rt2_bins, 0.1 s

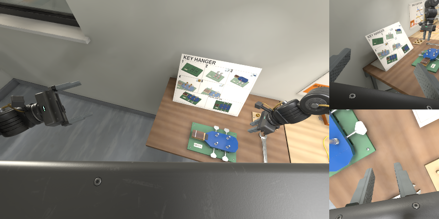R 380 -452 104, 9 15 -98, 84 -53 -1, 35. L 379 296 356, 47 -88 -7, -83 -41 -39, 110. Base. Camera 116 1 744, 50 0 -87, 1 -100 0

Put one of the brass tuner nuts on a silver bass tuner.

0 134 111 128 124 131 123 194 128 128 128 128 128 128 0 128 128 128
